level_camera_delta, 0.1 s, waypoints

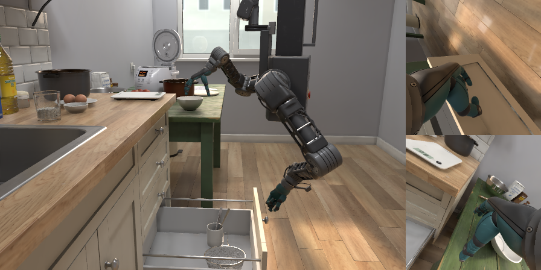R -27 253 1841, -5 100 -5, -99 -4 15, 96, tips 15 -12 123, 21 106 124, 4 106 125, -13 107 122. L 316 761 1522, -53 69 -49, 18 -48 -86, 19, tips 17 -23 106, 17 -71 107, 7 -44 74, -10 -40 66. Base. Camera 967, 0 25 97, 100 0 0

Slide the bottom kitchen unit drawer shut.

R500500501500501500500t500500500 L495512492496503504501t500500500i500500500m500500500r500500500 B500500500
